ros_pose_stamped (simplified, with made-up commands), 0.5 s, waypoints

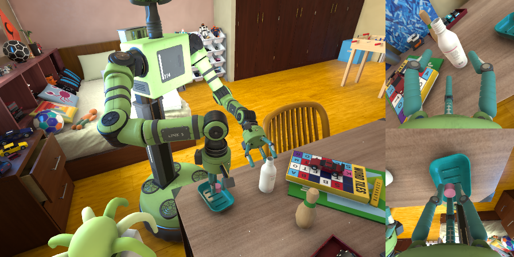R 524 -262 58, 0 0 -100, -8 -100 0, 25. L 613 -92 70, 67 -69 -28, -72 -69 0, 78. Camera 774 -629 557, -57 63 -53, 78 62 -9
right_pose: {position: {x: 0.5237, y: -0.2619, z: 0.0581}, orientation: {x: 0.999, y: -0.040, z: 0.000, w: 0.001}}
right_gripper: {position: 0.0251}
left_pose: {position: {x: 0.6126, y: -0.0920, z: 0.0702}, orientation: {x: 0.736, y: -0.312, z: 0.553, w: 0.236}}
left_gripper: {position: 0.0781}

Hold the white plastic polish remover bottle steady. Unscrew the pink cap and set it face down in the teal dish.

right_pose: {position: {x: 0.5175, y: -0.2684, z: 0.0277}, orientation: {x: 0.999, y: -0.039, z: -0.001, w: 0.001}}
right_gripper: {position: 0.0090}
left_pose: {position: {x: 0.5961, y: -0.0747, z: 0.0773}, orientation: {x: 0.734, y: -0.312, z: 0.554, w: 0.236}}
